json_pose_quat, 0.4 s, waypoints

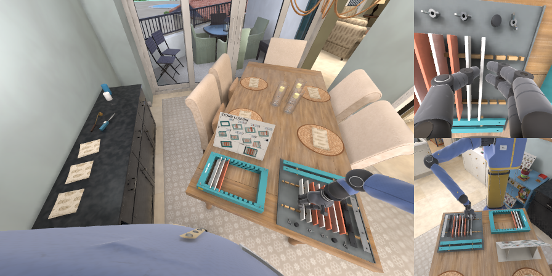R 560 -442 75, 0 4 -100, 1 100 4, 13, tips 0 -18 176, 15 17 178, -15 17 178. Base. Camera 128 18 975, 61 24 -76, 35 -94 -1
{"arm": {"position": [0.560, -0.442, 0.075], "rotation": [0.001, 0.007, 1.000, 0.021], "gripper": 0.013, "thumb": [0.000, -0.018, 0.176], "index": [0.015, 0.017, 0.178], "middle": [-0.015, 0.017, 0.178]}, "base": [0.000, 0.000, 0.000]}

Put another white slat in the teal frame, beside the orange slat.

{"arm": {"position": [0.560, -0.442, 0.057], "rotation": [0.002, 0.007, 1.000, 0.017], "gripper": 0.003, "thumb": [0.000, -0.014, 0.176], "index": [0.015, 0.013, 0.178], "middle": [-0.015, 0.011, 0.178]}}
